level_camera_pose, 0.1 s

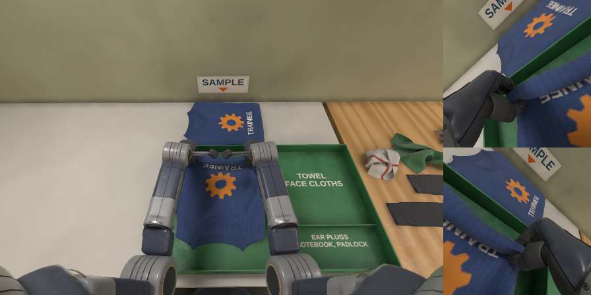R 102 696 474, 0 100 1, -1 -1 100, 3, tips 16 34 126, 22 52 126, 6 51 126, -12 46 121, -28 88 109. L -112 695 474, 0 100 2, 1 2 -100, 2, tips 19 -44 122, 22 -62 126, 5 -59 126, -13 -55 123, -27 -55 109. Base. Head 0 52. Camera 738, 0 79 61, 100 0 0
R526674369500600501499499600003t500500500i500500500m500500500r500500500l500500500 L472674368500600502501502400002t500500500i500500500m500500500r500500500l500500500 B500500500 E500500

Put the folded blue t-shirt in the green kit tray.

R525676370500600501499499600000t503536483i497481491m499490494r501498499 L472676369500600500501500400000t500478489i498520492m500508496r500501499
